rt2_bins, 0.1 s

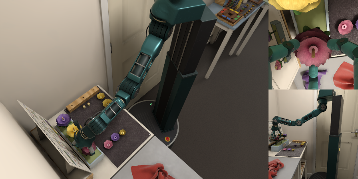R 578 326 176, -1 0 -100, -97 25 1, 56, tips 0 -36 152, 32 18 152, -31 18 152. Base. Camera 535 765 1249, -23 -53 -81, -94 34 5

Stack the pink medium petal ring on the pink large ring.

0 128 128 128 128 128 128 184 128 128 128 128 128 128 128 128 128 128 128 128
